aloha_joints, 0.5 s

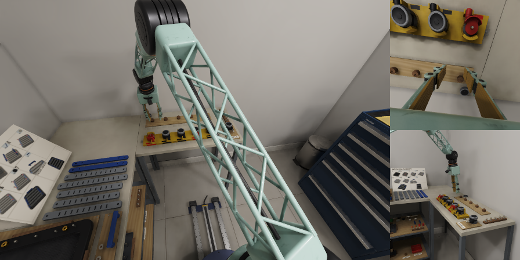R joints -21 55 75 -5 42 25, 973 334 103, 16 0 -99, 0 100 0, 61. Torso joints 145. Base. Camera 62 196 780, 72 -13 -68, -17 -99 0
[-0.361, 0.967, 1.301, -0.093, 0.725, 0.430, 0.34, 0.145, 0.000, 0.000, 0.000]

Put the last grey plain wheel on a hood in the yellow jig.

[-0.383, 1.144, 0.889, -0.109, 0.897, 0.449, 0.34, 0.145, 0.000, 0.000, 0.000]
